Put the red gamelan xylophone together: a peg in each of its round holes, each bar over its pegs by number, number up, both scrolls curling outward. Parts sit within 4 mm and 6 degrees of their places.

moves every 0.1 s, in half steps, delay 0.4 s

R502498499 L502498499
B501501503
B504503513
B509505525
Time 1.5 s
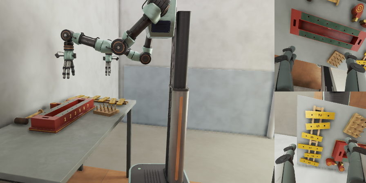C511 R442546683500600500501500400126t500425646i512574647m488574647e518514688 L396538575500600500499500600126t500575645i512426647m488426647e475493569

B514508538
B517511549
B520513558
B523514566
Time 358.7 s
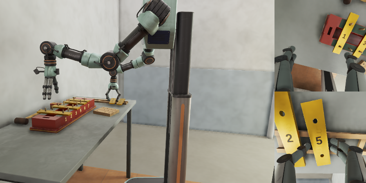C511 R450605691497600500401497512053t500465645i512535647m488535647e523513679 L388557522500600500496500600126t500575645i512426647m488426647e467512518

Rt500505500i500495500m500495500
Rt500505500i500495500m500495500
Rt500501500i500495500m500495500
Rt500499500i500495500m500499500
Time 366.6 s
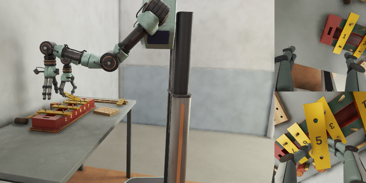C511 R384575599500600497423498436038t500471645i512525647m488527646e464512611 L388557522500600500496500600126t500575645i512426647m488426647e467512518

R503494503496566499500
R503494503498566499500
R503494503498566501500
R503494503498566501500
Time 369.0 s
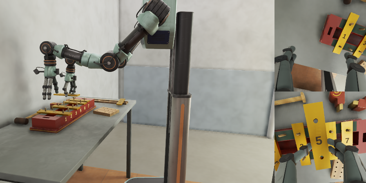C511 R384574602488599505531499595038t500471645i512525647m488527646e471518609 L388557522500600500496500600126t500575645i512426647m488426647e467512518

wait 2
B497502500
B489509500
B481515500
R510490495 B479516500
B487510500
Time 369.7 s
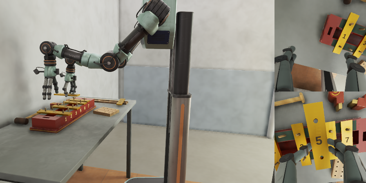C511 R385574602488599505532499595038t500471645i512525647m488527646e472518608 L388557522500600500496500600126t500575645i512426647m488426647e467512517

hold
hold
hold
hold
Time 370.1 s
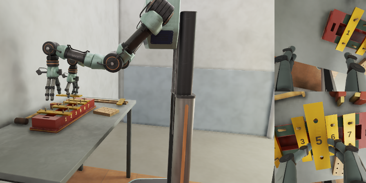C511 R393574596488599506531499595038t500471645i512525647m488527646e479518603 L396557516500600500496500600126t500575645i512426647m488426647e475512512

hold
hold
hold
hold
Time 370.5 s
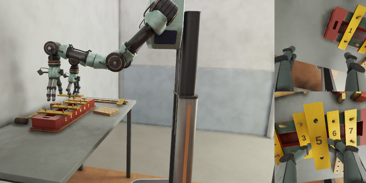C511 R391575597489599505532498595038t500471645i512525647m488527646e478518603 L394558517501600500496500600126t500575645i512426647m488426647e474512512

hold
R499512502
R502526501
R502530501
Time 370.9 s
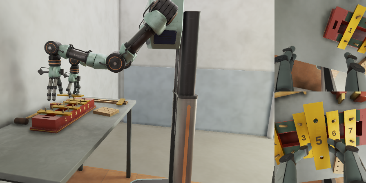C511 R393574596488599506531499595038t500471645i512525647m488527646e479518603 L397557516500600500496500600126t500575645i512426647m488426647e475512512

R500524500
R502514501
hold
R502496501
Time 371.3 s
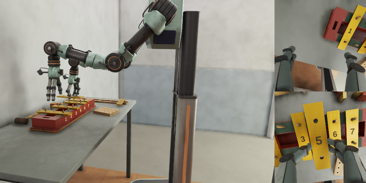C511 R392579597488599505531498595038t500471645i512525647m488527646e478518604 L396557516500600500496500600126t500575645i512426647m488426647e475512512

hold
hold
hold
hold
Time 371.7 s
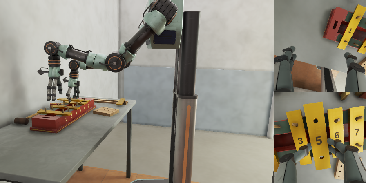C511 R391582597488599505532498595038t500471645i512525647m488527646e478518604 L396557516500600500496500600126t500575645i512426647m488426647e475512512

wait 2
R502496499
R503500497502500501500i500479492m500482495
R503504497504500501500
R505506497
R504506499
R504506501499500502500
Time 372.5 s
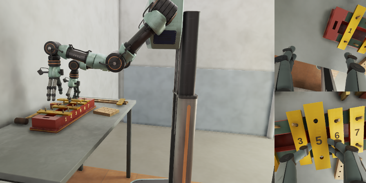C511 R391582597488599506532498595038t500471645i512525647m488527646e478518604 L396557516500600500496500600126t500575645i512426647m488426647e475512512

R502506501
R504506501
R502504501
R502504501
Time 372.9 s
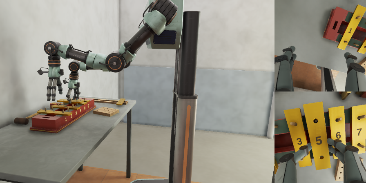C511 R392585596488599507531497595038t500471645i512525646m488527646e478518604 L396557516500600500496500600126t500575645i512426647m488426647e475512512

R502504499
R502506499
R502506499
R504506501
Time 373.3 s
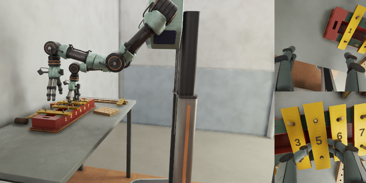C511 R392587597488599507532497595038t500471645i512525646m488527646e477517604 L396557516500600500496500600126t500575645i512426647m488426647e475512512

R504506499
R504508499
R502496501
hold
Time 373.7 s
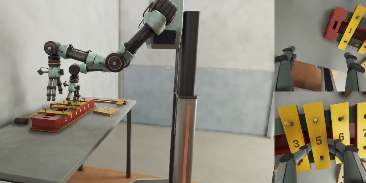C511 R391589597488599507532497595038t500471645i512525646m488527646e477517604 L396557516500600500496500600126t500575645i512426647m488426647e475512512

R502496501
hold
hold
hold
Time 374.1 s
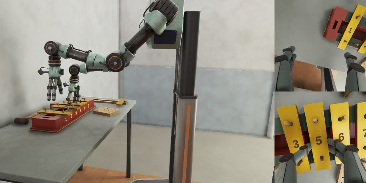C511 R391589597488599507532497595038t500471645i512525646m488527646e476517604 L396557516500600500496500600126t500575645i512426647m488426647e474512512

R502498499t500523492i500481493m500484497
Rt500510497i500491497m500493499
Rt500499500i500501500m500500501
Rt500498500i500502500m500502500
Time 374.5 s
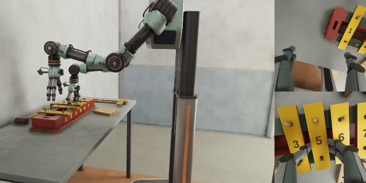C511 R391589597488599507531497595038t500471645i512525646m488527646e477517604 L396557516500600500496500600126t500575645i512426647m488426647e475512512

Rt500498500i500503500m500503500
Rt500497500i500504500m500504500
Rt500497500m500504500
Rt500496500m500504500
Rm500504500
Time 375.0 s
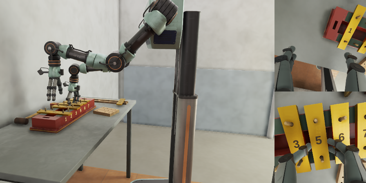C511 R391589596488599507532497595042t500469645i512527646m488529646e477517604 L396557516500600500496500600126t500575645i512426647m488426647e475512512

Rt500496500m500505500
Rt500496500
Rt500496500
Rm500504501
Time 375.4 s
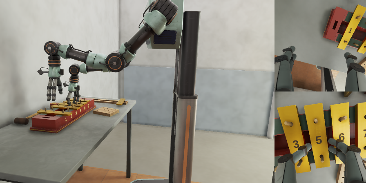C511 R391589597487599507532497595046t500467645i512530647m488531646e477517604 L396557516500600500496500600126t500575645i512426647m488426647e475512512

R502496499t500495501
hold
R502486499t500495501m500504501
R502472499t500495501
R501452498t500495500m500501500
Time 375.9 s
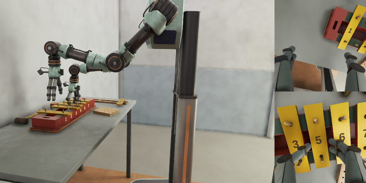C511 R391589597488599507532497595047t500467645i512530647m488532646e477517604 L396557516500600500496500600126t500575645i512426647m488426647e475512512

R500436500t500501500i500503500m500498500
R485430502t500503500
R465434500
R454448499t500502500
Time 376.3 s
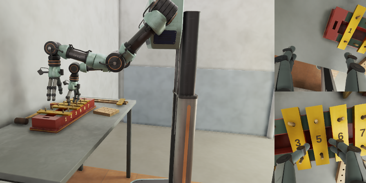C511 R391584596487599507532498595054t500462646i512530647m488535647e478517603 L396557516500600500496500600126t500575645i512426647m488426647e475512512

R458466500i500501500
R477484501
R494492500
hold
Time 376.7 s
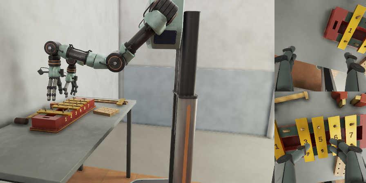C511 R385571596487599507531497595051t500464646i512533646m488533647e472512603 L396557516500600500496500600126t500575645i512426647m488426647e475512512

hold
hold
B500499497
B498497490
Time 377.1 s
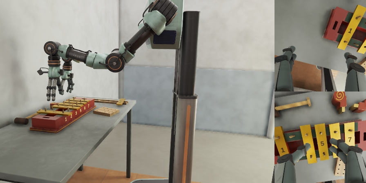C511 R381569596488599507532497595051t500465646i512533646m488533647e468509604 L396557516500600500496500600126t500575645i512426647m488426647e475512512

B497495481
B495493471
B494490462
B492488454
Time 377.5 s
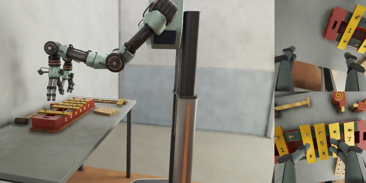C511 R382569598488599507533497594051t500465646i512533646m488533647e469509605 L395557518500600500498500600126t500575645i512426647m488426647e474512514

B491486447
B489484440
B488483434
B487482428
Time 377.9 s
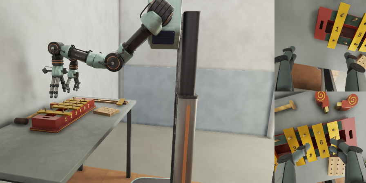C511 R390569619488599508543497590051t500465646i512533646m488533647e477509617 L394557538500600500508500600126t500575645i512426647m488426647e472512525

B487481424
B486480421
B485480419
B485480418
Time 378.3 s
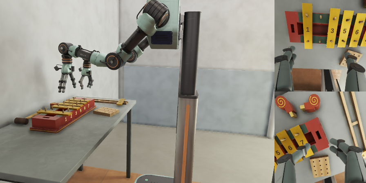C511 R409569656490599510559497580051t500465646i512533646m488533647e494509636 L398557575500600500528500596126t500575645i512426647m488426647e472512547

B485479418
B486479418
B486480421
B487481424
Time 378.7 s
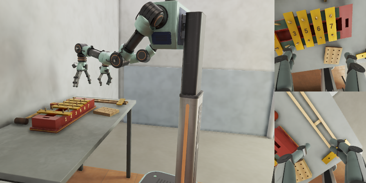C511 R442569694493599512577498564051t500465646i512533646m488533647e520509654 L412557619500600500550500587126t500575645i512426647m488426647e477512573

B487482428
B488483433
B489485440
B491486446
